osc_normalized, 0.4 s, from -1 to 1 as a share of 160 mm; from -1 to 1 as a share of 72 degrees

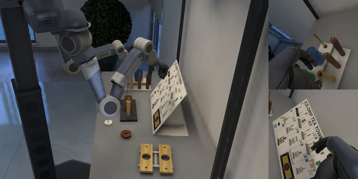R 470 -218 312, 0 0 -100, 96 27 0, 77, tips 15 1 125, 24 92 126, 6 92 126, -10 40 66, -21 39 60. L 561 223 136, 0 0 -100, -91 -42 0, 35, tips 15 -22 125, 24 -72 125, 6 -72 126, -10 -41 66, -21 -39 60. Base. Camera -195 -1211 939, 41 76 -50, 88 -47 2

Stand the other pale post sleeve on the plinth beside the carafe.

[0.000, 0.000, 0.000, 0.000, 0.000, 0.000, -0.59, 0.000, 0.000, 0.000, 0.000, 0.000, 0.000, 0.000, 0.000, 0.000, 0.000, 0.000, 0.000, 0.000, 0.000, 0.000, 0.014, -0.012, -0.146, 0.000, 0.000, 0.000, 0.28, 0.000, 0.000, 0.000, 0.000, 0.000, 0.000, 0.000, 0.000, 0.000, 0.000, 0.000, 0.000, 0.000, 0.000, 0.000, 0.000, 0.000, 0.000]
